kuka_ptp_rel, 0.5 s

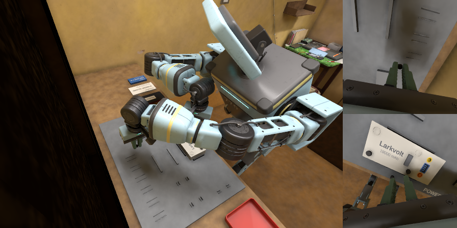R joints 129 16 -82 119 99 -96 64, 363 -12 887, -1 0 -100, 64 -77 0, 20. L joints 133 -3 -95 51 -76 86 -37, 620 -46 881, 1 -12 -99, 100 1 1, 12. Torso joints 291. Base. Camera 754 408 1483, -39 -62 -68, -87 49 5

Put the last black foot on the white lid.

R: PTP_REL {A1 0.91, A2 -2.38, A3 -1.67, A4 1.97, A5 -0.12, A6 2.20, A7 11.76}
L: PTP_REL {A1 3.87, A2 18.83, A3 -0.42, A4 36.42, A5 0.68, A6 -3.55, A7 14.48}
L: GRIP(0.0)
